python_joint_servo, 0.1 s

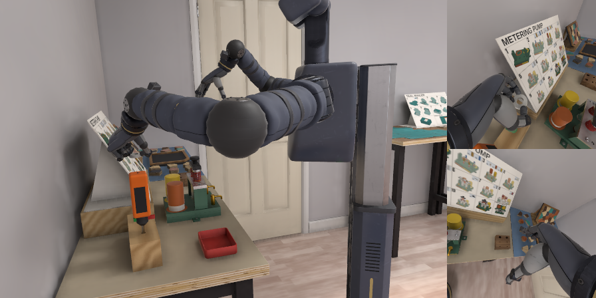R joints 96 57 -58 124 79 -103 62, 456 -218 360, 0 0 -100, 100 0 0, 96, tips 15 -12 123, 21 106 124, 4 106 125, -13 107 122, -28 104 102. L joints 77 76 -72 113 91 -48 45, 530 253 238, -1 -55 -84, -100 3 -1, 17, tips 18 -25 107, 17 -68 108, 7 -45 64, -10 -43 58, -22 -41 52. Torso joints 735. Base. Camera 48 1011 426, 28 -94 -20, -96 -28 -5
right.servo_j([1.668, 0.987, -1.018, 2.171, 1.373, -1.800, 1.080])
right.gripper.move(0.096)
right.move_thumb(0.015, -0.012, 0.123)
right.move_index(0.021, 0.106, 0.124)
right.move_middle(0.004, 0.106, 0.125)
right.move_ring(-0.013, 0.107, 0.122)
right.move_little(-0.028, 0.104, 0.102)
left.servo_j([1.340, 1.329, -1.255, 1.967, 1.581, -0.829, 0.789])
left.gripper.move(0.017)
left.move_thumb(0.018, -0.025, 0.107)
left.move_index(0.017, -0.068, 0.108)
left.move_middle(0.007, -0.045, 0.064)
left.move_ring(-0.010, -0.043, 0.058)
left.move_little(-0.022, -0.041, 0.052)
torso.move(0.735)
base.move(0.000, 0.000, 0.000)

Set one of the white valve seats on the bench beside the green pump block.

left.servo_j([1.323, 1.400, -1.254, 2.177, 1.431, -0.817, 1.031])
left.gripper.move(0.002)
left.move_thumb(0.018, -0.029, 0.105)
left.move_index(0.018, -0.061, 0.105)
left.move_middle(0.007, -0.045, 0.063)
left.move_ring(-0.011, -0.043, 0.057)
left.move_little(-0.021, -0.041, 0.052)
